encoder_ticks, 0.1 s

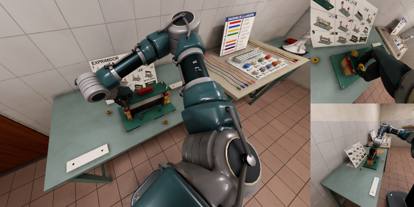R joints 112 39 -116 121 77 -102 145, 468 -167 193, 0 0 -100, 39 -92 0, 17, tips 11 30 124, 25 61 124, 8 63 125, -10 43 56, -22 42 51. Torso joints 694. Base. Head -43 52. Camera 111 -54 609, 45 -42 -79, -68 -73 0
3323,2492,723,3425,2926,891,3698,17,11,30,124,25,61,124,8,63,125,-10,43,56,-22,42,51,694,0,0,2048,1559,2635

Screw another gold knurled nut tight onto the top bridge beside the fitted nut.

3323,2491,724,3426,2930,889,3702,3,23,60,111,21,48,119,5,44,116,-10,42,56,-21,41,51,694,0,0,2047,1559,2634
